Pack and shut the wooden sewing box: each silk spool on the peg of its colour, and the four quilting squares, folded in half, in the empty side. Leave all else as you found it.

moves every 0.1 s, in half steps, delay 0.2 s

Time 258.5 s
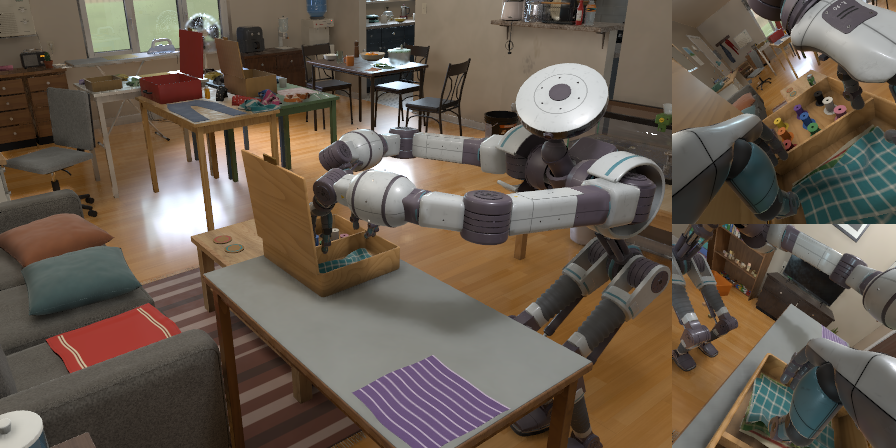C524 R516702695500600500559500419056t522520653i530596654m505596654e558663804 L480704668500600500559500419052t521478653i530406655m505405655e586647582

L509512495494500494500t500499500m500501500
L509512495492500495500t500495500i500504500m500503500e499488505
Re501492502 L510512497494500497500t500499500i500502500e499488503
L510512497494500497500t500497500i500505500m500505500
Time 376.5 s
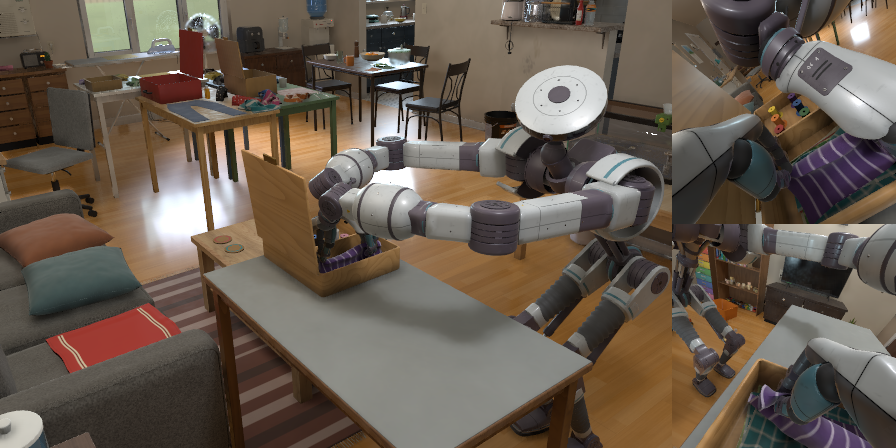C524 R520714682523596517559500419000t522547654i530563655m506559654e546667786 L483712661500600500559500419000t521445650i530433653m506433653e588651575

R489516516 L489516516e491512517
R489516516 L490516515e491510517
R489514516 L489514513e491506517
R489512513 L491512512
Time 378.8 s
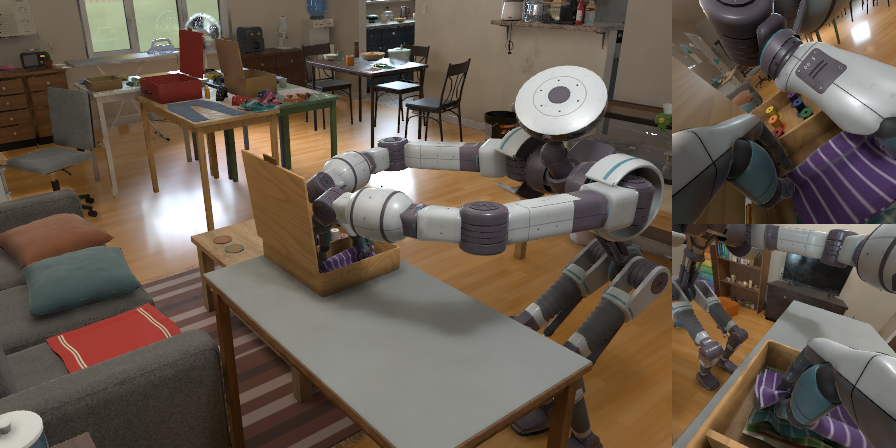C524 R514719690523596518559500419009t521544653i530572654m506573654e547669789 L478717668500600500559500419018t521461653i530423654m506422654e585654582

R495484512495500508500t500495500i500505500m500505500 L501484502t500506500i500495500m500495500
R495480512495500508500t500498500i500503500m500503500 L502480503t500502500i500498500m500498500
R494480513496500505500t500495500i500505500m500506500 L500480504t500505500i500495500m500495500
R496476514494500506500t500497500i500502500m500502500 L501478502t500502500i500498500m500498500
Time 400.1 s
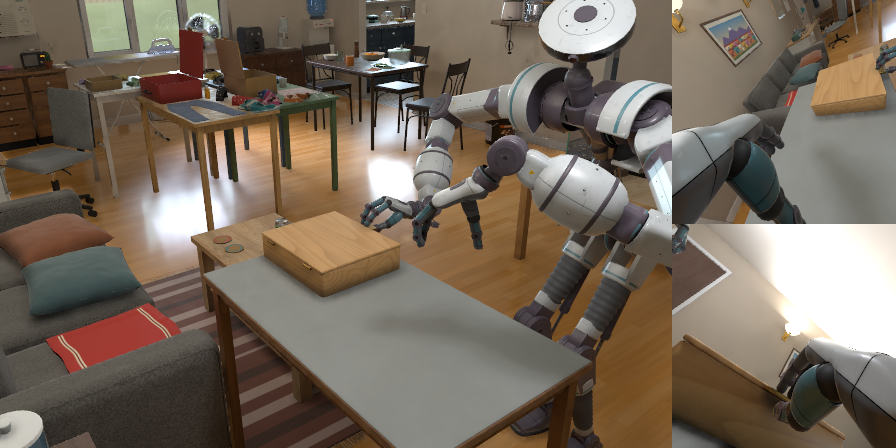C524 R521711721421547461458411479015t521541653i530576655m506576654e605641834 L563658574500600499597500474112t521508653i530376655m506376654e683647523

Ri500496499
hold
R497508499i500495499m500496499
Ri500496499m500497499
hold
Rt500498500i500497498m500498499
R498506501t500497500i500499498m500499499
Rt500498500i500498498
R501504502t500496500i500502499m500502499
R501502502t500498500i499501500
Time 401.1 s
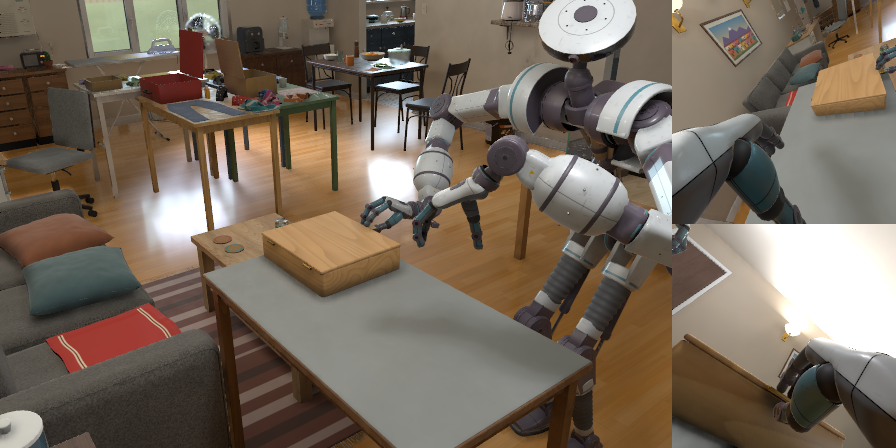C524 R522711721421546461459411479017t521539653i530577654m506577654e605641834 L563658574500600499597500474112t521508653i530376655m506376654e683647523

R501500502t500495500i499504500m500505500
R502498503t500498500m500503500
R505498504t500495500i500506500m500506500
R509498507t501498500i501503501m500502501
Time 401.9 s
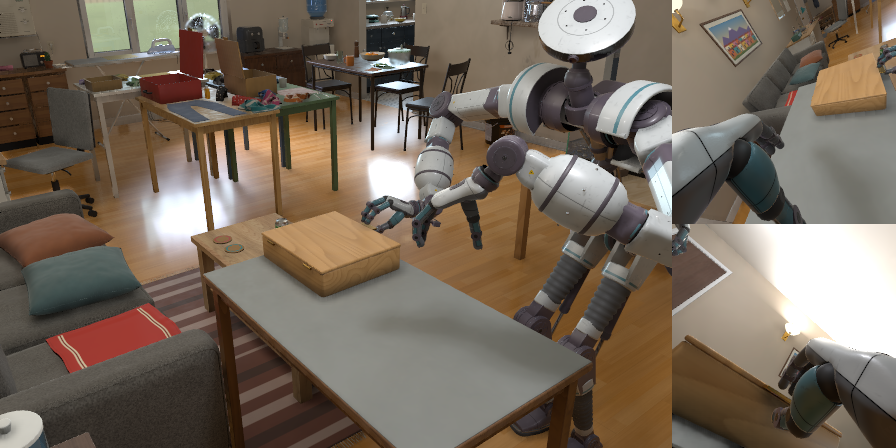C524 R523711722421547461458412479032t521532653i530584655m506584655e605639835 L563658574500600499597500474112t521508653i530376655m506376654e683647523

R514498515t500496500i500503500m500503500
R514498515t500499500i500501500m500501500
R515498514t500495500i500504500m500504500
R515498514t500499500i500501500m500501500
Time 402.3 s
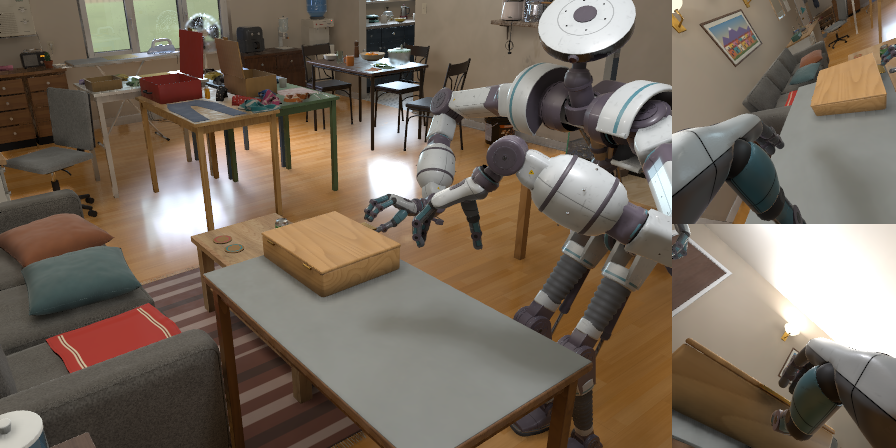C524 R526710725421547461458412479039t521529653i530588655m506588655e606636836 L563658574500600500597500474112t521508653i530376655m506376654e683647523

R514498515t500496500i500504500m500504500
R512496516t500499500i500501500m500501500
R512496516t500496500i500504500m500504500
R510496517t500499500i500501500m500501500
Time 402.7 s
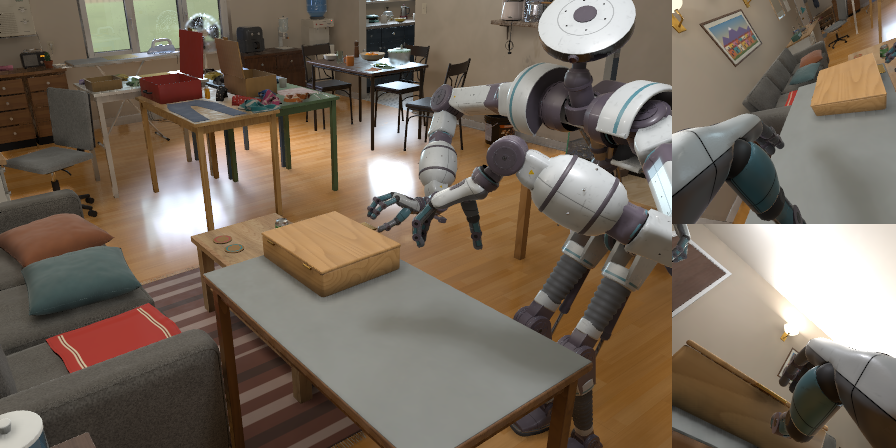C524 R529710728421547461458412479045t521526653i530590655m506591655e606633837 L563658574500600500597500474112t521508653i530376655m506376654e683647523

R508494518t500496500i500504500m500504500
R508494518t500499500i500501500m500501500
R508494518t500496500i500504500m500504500
R508494518t501499500i500501500m500500499
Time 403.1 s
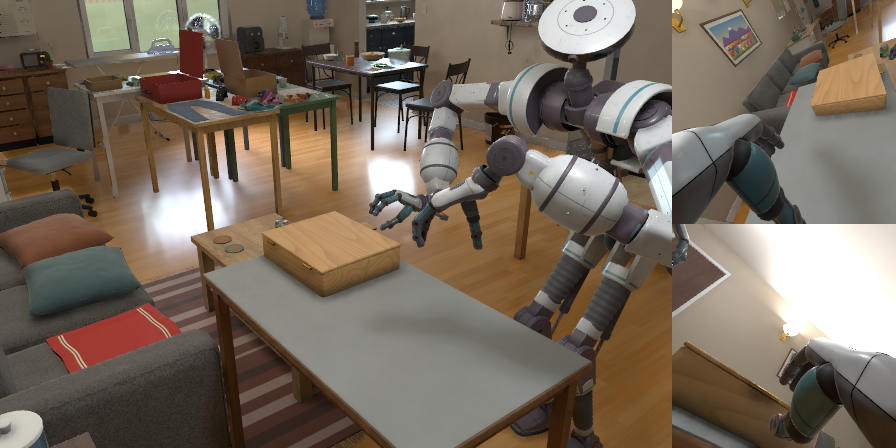C524 R531709732421547461458412479050t521523653i530594655m506594655e606628838 L563658574500600500597500474112t521508653i530376655m506376654e683647523

R508492518t501496500i500504500m500504500
R508494518t500499500i500501500m500501500
R508494518t500495500i500504500m500504500
R507494519t500498500i500501500m500501500
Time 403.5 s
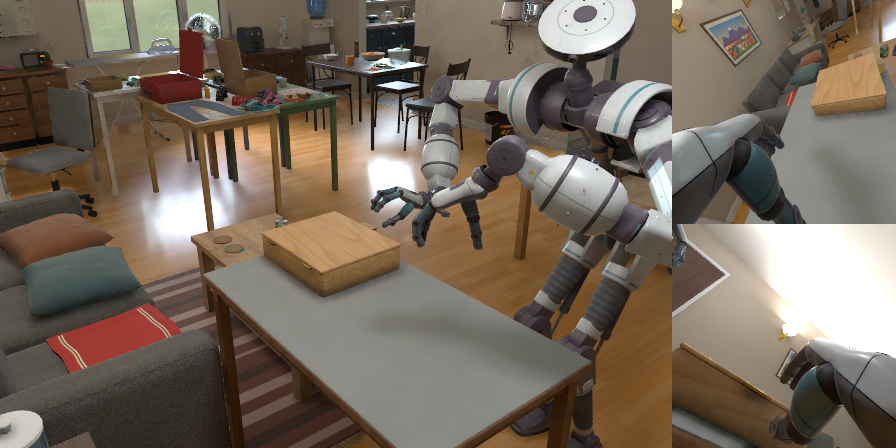C524 R533707736421547461458412479058t522519653i530597655m505597655e606623839 L563658574500600499597500474112t521508653i530376655m506376654e683647523

R507492519t500495500i500504500m500504500
R507492519t500499500i500501500m500501500
R508492518t500496500i500504500m500504500
R508494518t500499500i500501500m500501500
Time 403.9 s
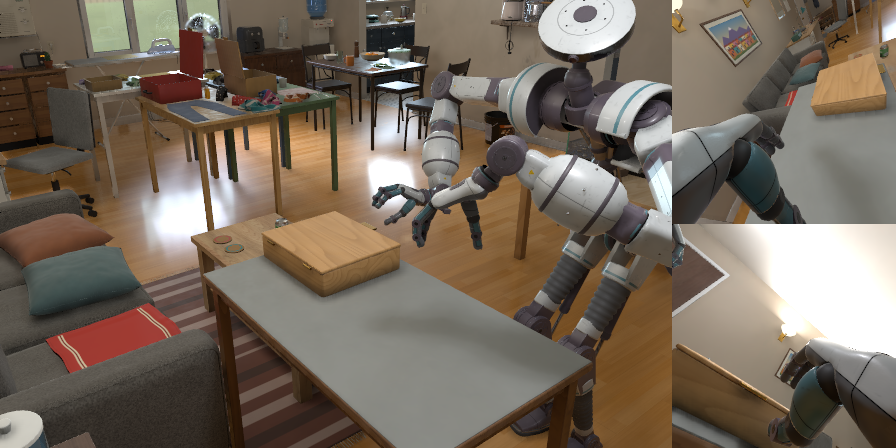C524 R535706739421547461458412479063t521517653i530600655m505599655e606619839 L563658574500600499597500474112t521508653i530376655m506376654e683647523

R508494518t500496500i500504500m500504500
R507494519t500499500i500501500m500501500
R507494517t500496500i500504500m500504500
R506496515t500499500i500501500m500501500
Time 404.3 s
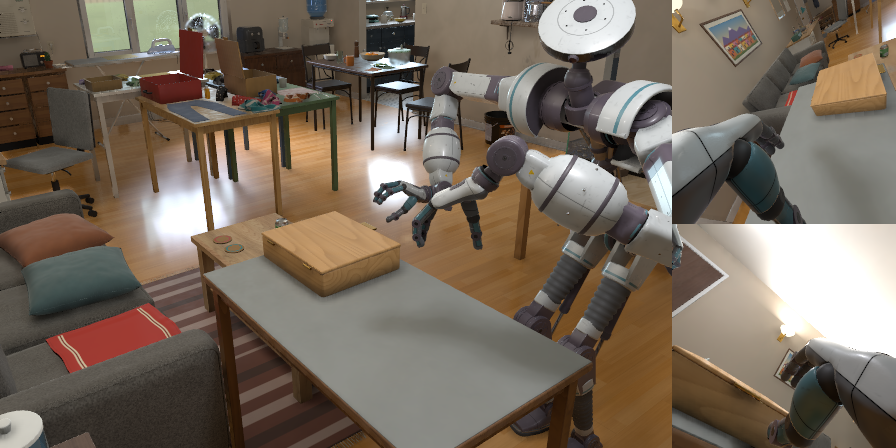C524 R537704744421547461458412479070t521513653i530603655m505603655e606614839 L563658574500600499597500474112t521508653i530376655m506376654e683647523

R504496511t500496500i500504500m500504500
Rt500493500i500506500m500507500
R499498503t500490500i500510500m500510500
Rt500489500i500511500m500511500
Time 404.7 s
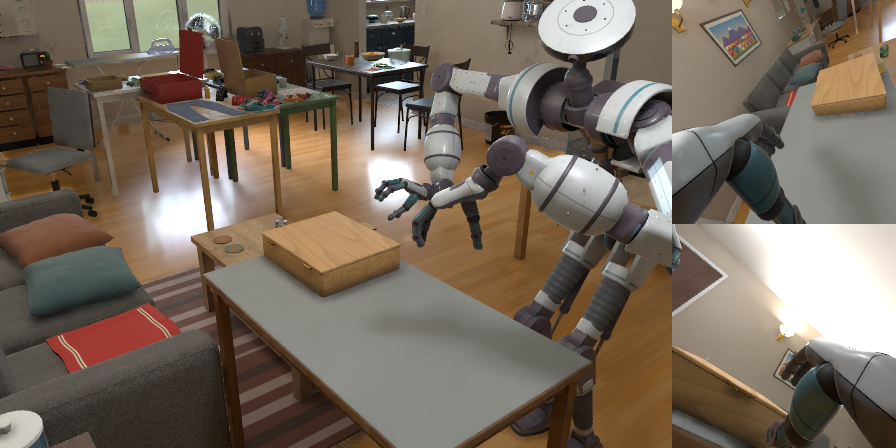C524 R538704746421547461458412479074t521511653i530605655m505605655e606612840 L563658574500600499597500474112t521508653i530376655m506376654e683647523

R500500500t500489500i500511500m501511500
Rt500488500m501511500
Rt501489499i500510499m500511500
Rt501492499i500508499m500508500
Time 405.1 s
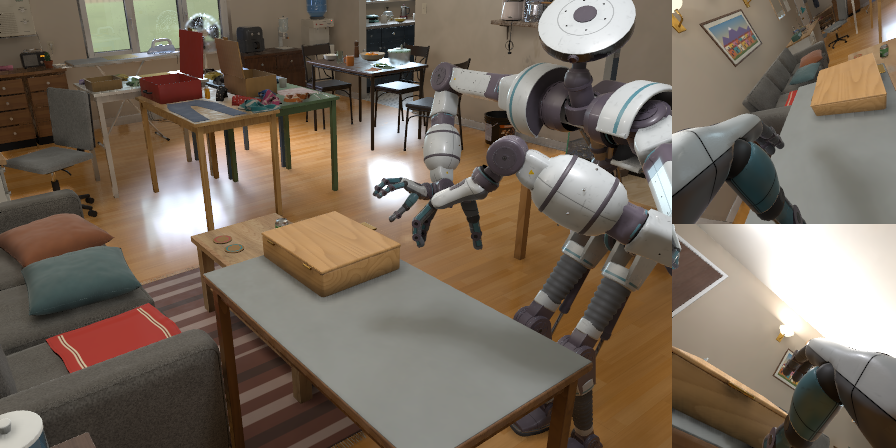C524 R538703747421547461458412479100t521498653i530619655m505618655e606611840 L563658574500600499597500474112t521508653i530376655m506376654e683647523

hold
hold
hold
hold
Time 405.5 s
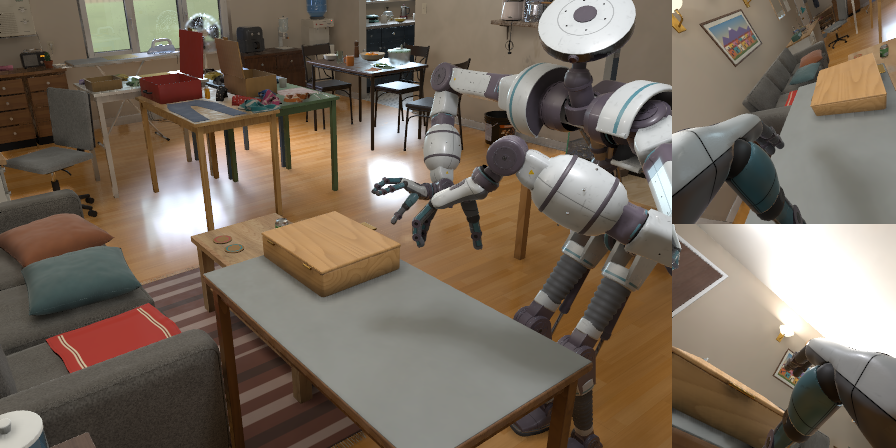C524 R538703747421547461458412479119t522487652i530629654m506629655e606611840 L563658574500600499597500474112t521508653i530376655m506376654e683647523

hold
hold
hold
hold
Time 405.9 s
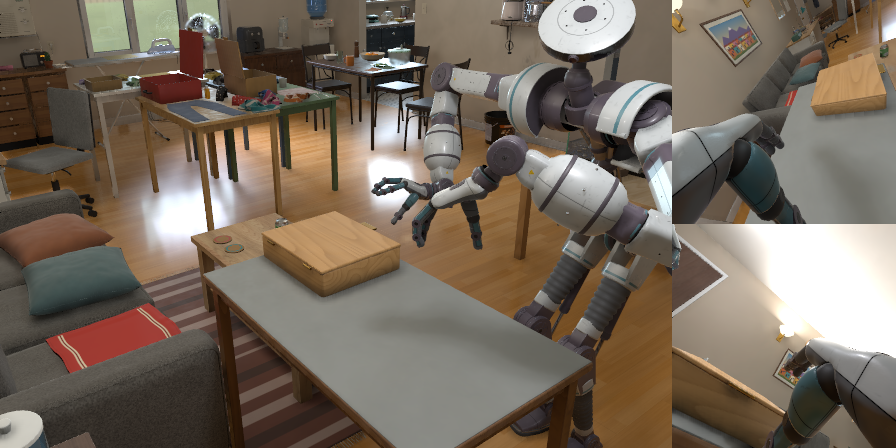C524 R538703747421547461458412479119t522486652i530628654m506630655e606611840 L563658574500600499597500474112t521508653i530376655m506376654e683647523

hold
hold
hold
hold
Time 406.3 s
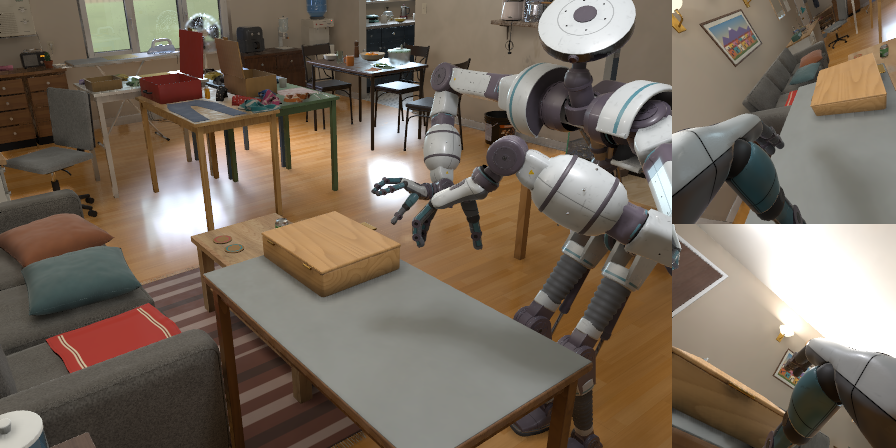C524 R538703747421547461458412479119t522486652i530628654m506630655e606611840 L563658574500600499597500474112t521508653i530376655m506376654e683647523

done
